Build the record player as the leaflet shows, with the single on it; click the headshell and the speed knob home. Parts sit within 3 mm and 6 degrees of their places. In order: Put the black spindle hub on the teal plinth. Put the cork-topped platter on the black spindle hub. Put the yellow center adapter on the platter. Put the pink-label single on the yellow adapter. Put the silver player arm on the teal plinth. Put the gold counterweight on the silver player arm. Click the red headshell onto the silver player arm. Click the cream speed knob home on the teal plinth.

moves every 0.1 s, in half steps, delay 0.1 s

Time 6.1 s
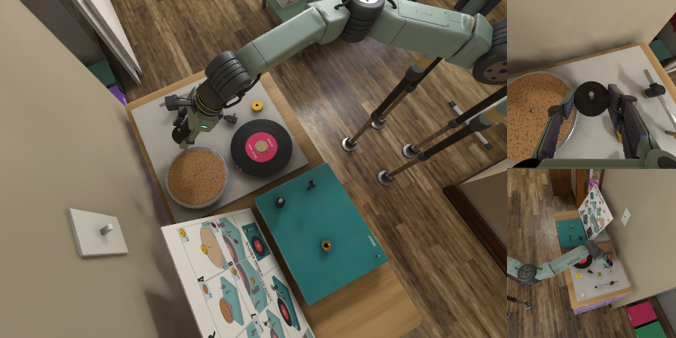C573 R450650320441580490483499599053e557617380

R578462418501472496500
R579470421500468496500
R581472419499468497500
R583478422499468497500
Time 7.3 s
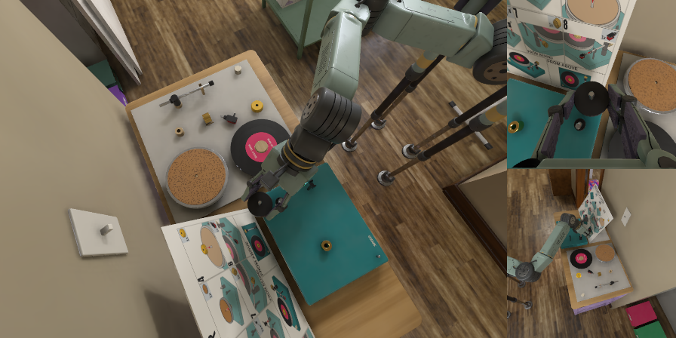C573 R502637271457580458431500572053e558613379

R585510427
R583522426
R574530434
R561532446
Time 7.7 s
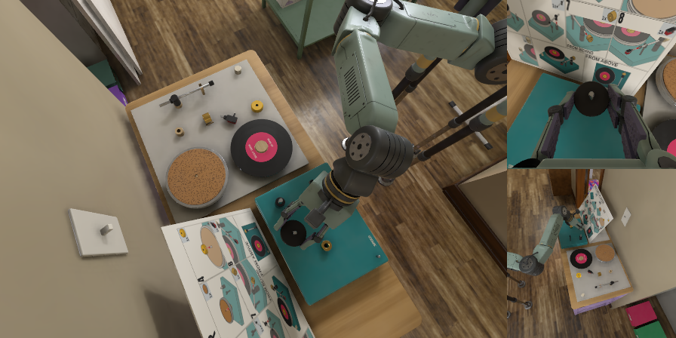C573 R520640256458580458429499570053e556610371

R546528462
R524516481
hold
hold
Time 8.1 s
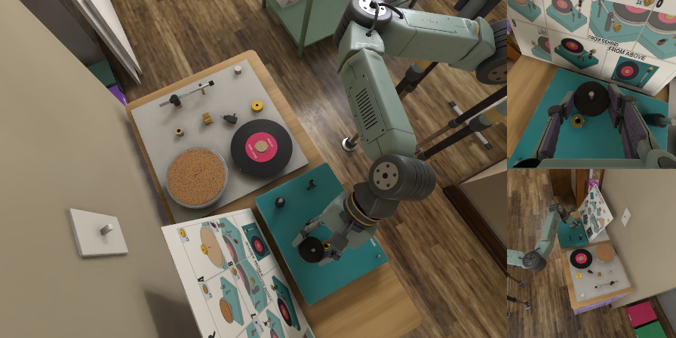C573 R528645249458580458429499570053e555611364

hold
hold
R519504505e499508508
R540508508
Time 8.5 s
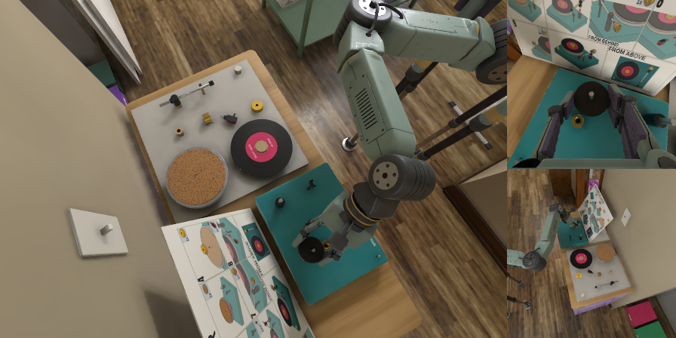C573 R529645249458580458429500570053e555612364

R550508510
R546508509
R532512506499500497500
R518516503
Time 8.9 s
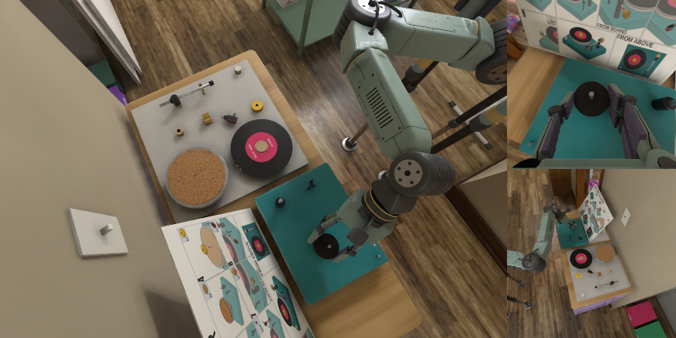C573 R538647251458580457429500570053e555612366

R506512500
R502504501
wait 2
R500500500
R500504500
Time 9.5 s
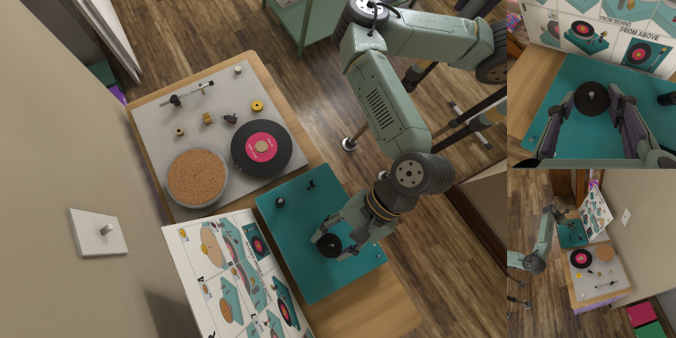C573 R539649251459580457429501570053e555613366

R500510500
R500512500
R500512500
R500512500
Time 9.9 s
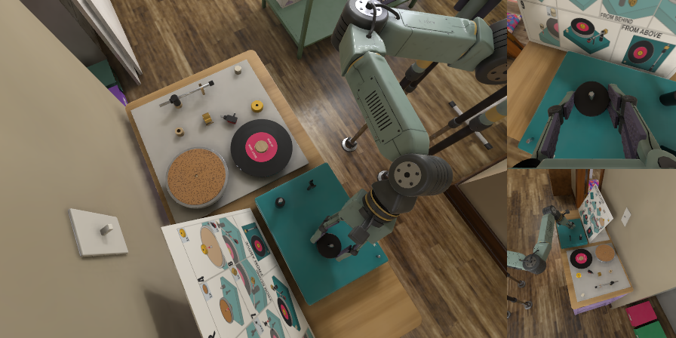C573 R539651251458580457429501570053e555614367

R500512500
R500512500
R500510500
R500506500
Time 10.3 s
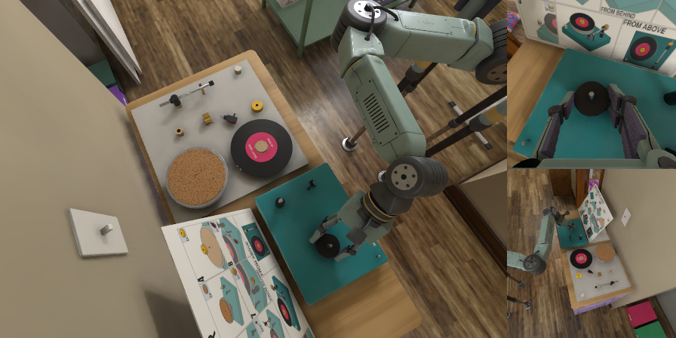C573 R539653251459580457429501570053e555615367

hold
hold
R500504500500500500515
hold
hold
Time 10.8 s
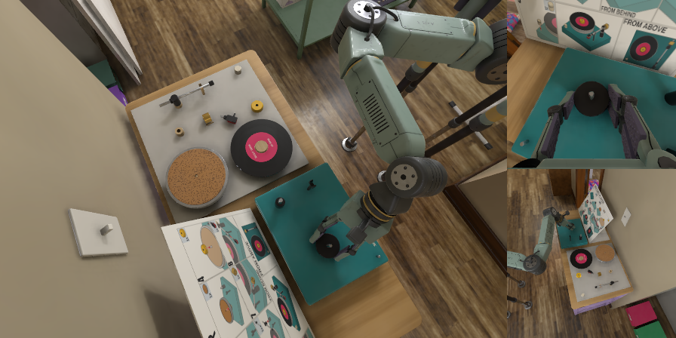C573 R539654251458580457429501570059e555616367

hold
hold
hold
R500492500
R500478500
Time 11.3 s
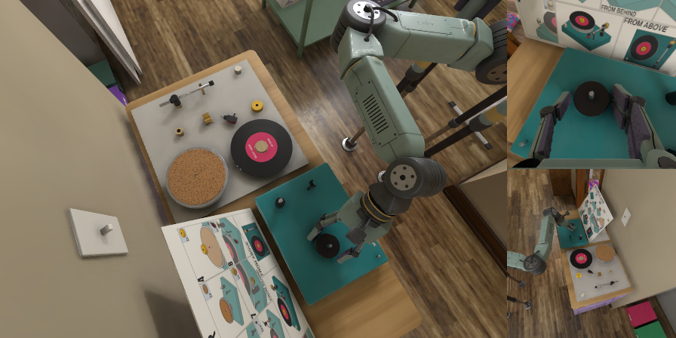C573 R539654251458580457429501570069e555615367

R500464500500500500507
R500452500
R500444500500500500518
R500434500
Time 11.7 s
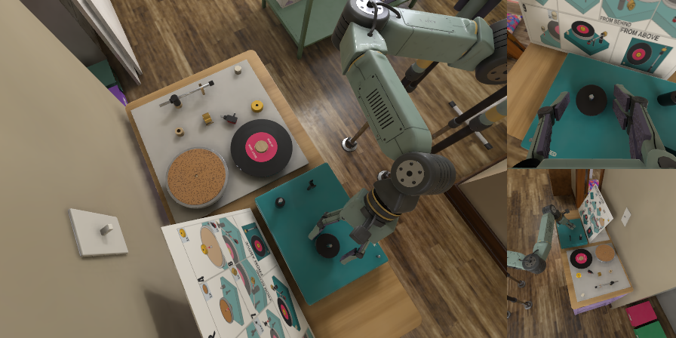C573 R539646251458580457429501570077e556611366

R500436500502500501510
R500444500
R501462498
R498482499
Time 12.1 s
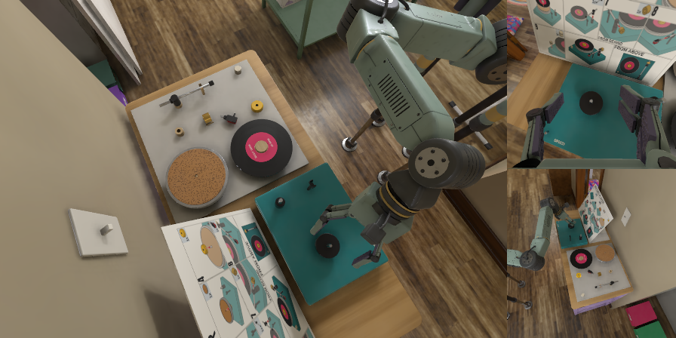C573 R539635251458580458429500570090e557606365

R500496500
hold
hold
B499498501
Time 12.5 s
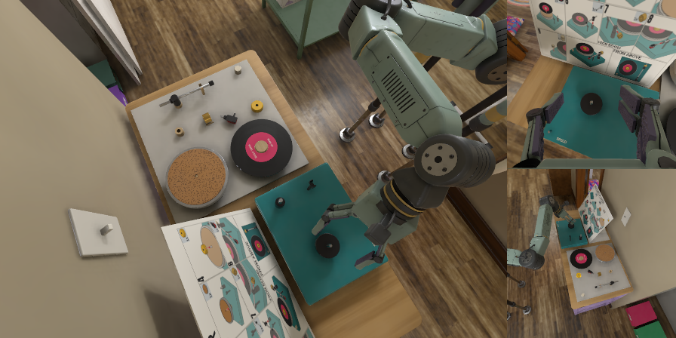C573 R539632251458580458429500570090e557605365

B497494502
B494487505
B490480507
B487473510
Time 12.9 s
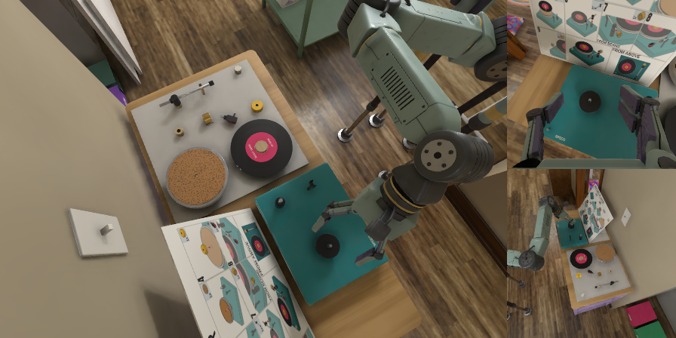C573 R539632253458580457428500570090e556605366

B484468511
B482464513
B480460515
B479458516
